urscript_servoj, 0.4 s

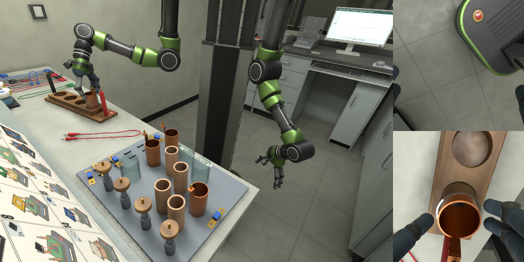R joints 63 -5 115 37 -96 115, 301 -508 955, -2 0 -100, -98 -19 2, 56, tips 0 -37 145, 12 36 146, -12 36 146. L joints 46 -12 69 -1 -106 0, 166 315 674, -11 -10 -99, -69 -71 15, 126, tips 0 75 145, 12 -74 147, -12 -74 147. Torso joints 733. Base. Camera 915 205 1337, -79 -26 -56, -35 93 6
servoj([1.0930, -0.0888, 2.0098, 0.6522, -1.6761, 2.0120]) # right
rq_move(142) # right
set_thumb([0.000, -0.037, 0.145]) # right
set_index([0.012, 0.036, 0.146]) # right
set_middle([-0.012, 0.036, 0.146]) # right
servoj([0.8058, -0.2037, 1.2088, -0.0176, -1.8499, -0.0061]) # left
rq_move(0) # left
set_thumb([0.000, 0.075, 0.145]) # left
set_index([0.012, -0.074, 0.147]) # left
set_middle([-0.012, -0.074, 0.147]) # left
set_torso([0.733])
set_base([0.000, 0.000, 0.0000])

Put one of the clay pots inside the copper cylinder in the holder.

servoj([1.0736, -0.0590, 2.1227, 0.6654, -1.7880, 2.1024]) # right
rq_move(154) # right
set_thumb([0.000, -0.031, 0.145]) # right
set_index([0.012, 0.032, 0.146]) # right
set_middle([-0.012, 0.032, 0.146]) # right
set_base([0.000, 0.000, 0.0001])
